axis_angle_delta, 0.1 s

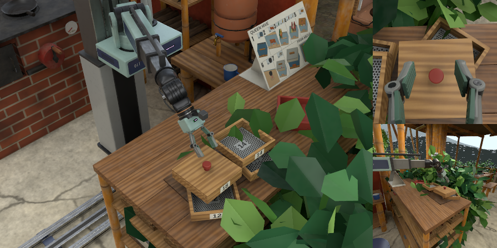R 790 -272 1023, 66 0 -75, 0 -100 0, 56. Base. Camera 1552 -1044 2082, -56 50 -66, 69 72 -4

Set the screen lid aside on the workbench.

position: 0.0 0.0 -1.7
base: 0.0 0.0 0.0
